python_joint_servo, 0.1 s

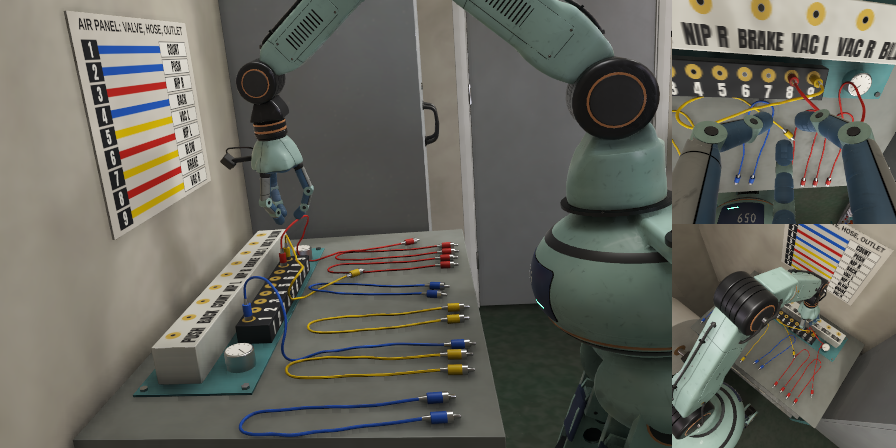R joints 6 36 88 -7 53 113, 550 -83 999, -2 -11 -99, -41 -90 11, 25, tips 0 -21 147, 18 10 146, -18 10 147. Torso joints 322. Base. Camera 253 1000 1271, 18 -95 -26, -98 -16 -11
arm.servo_j([0.102, 0.631, 1.541, -0.127, 0.921, 1.976])
arm.gripper.move(0.025)
arm.move_thumb(0.000, -0.021, 0.147)
arm.move_index(0.018, 0.010, 0.146)
arm.move_middle(-0.018, 0.010, 0.147)
torso.move(0.322)
base.move(0.000, 0.000, 0.000)

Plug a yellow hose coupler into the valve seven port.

arm.servo_j([0.094, 0.533, 1.725, -0.062, 0.816, 1.666])
arm.move_middle(-0.018, 0.011, 0.147)
